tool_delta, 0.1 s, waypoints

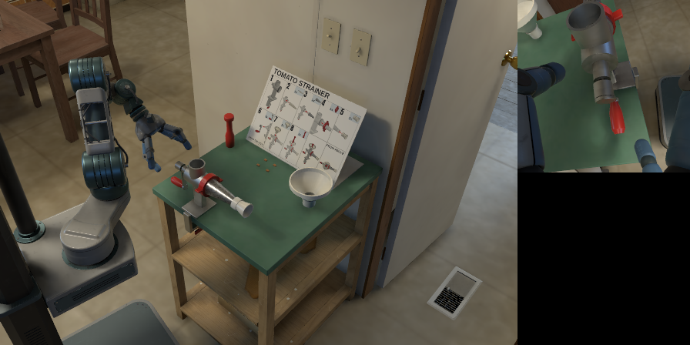R -283 1106 1348, 59 69 -42, -75 66 2, 125, tips 0 -71 158, 124 0 138, 0 73 158, -124 0 138. Base. Camera 2031, 0 66 75, 100 0 0

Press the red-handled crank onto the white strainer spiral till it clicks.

R515475501479496519478t500513500i500500500m500484500r501500501 B501500500
